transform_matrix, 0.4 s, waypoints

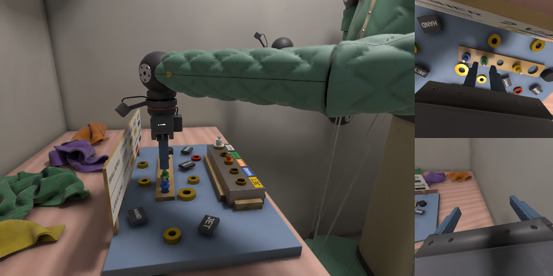R 595 -126 300, 93 -6 -37, 7 -94 34, 110. L 743 433 91, 0 0 -100, 29 -96 0, 26. Camera 577 941 322, 11 -94 -31, -99 -12 1
right matrix: 0.369 0.070 0.927 0.595 0.338 -0.939 -0.063 -0.126 0.866 0.337 -0.370 0.300; gripper: 0.110
left matrix: 0.957 0.289 -0.002 0.743 0.289 -0.957 0.000 0.433 -0.002 0.000 -1.000 0.091; gripper: 0.026

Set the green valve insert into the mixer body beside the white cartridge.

left matrix: 0.957 0.290 -0.002 0.743 0.290 -0.957 0.000 0.433 -0.002 0.000 -1.000 0.064
